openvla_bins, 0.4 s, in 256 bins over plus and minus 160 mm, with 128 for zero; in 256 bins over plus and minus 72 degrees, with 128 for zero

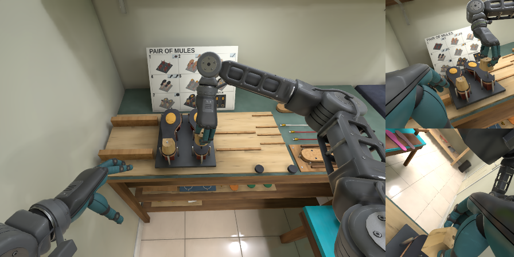R 35 21 603, -20 64 74, 8 76 -64, 37, tips 15 19 124, 24 71 125, 6 71 125, -10 43 56. L -166 150 417, 37 44 82, 2 87 -49, 96, tips 15 12 123, 21 -106 124, 4 -106 125, -13 -107 122. Head -46 50. Camera 1523, 0 -64 -77

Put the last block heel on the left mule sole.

128 131 132 128 128 128 58 128 128 128 128 128 128 128 128 128 128 128 128 128 128 128 128 128 128 255 128 128 128 128 128 128 128 128 128 128 128 128 128 128
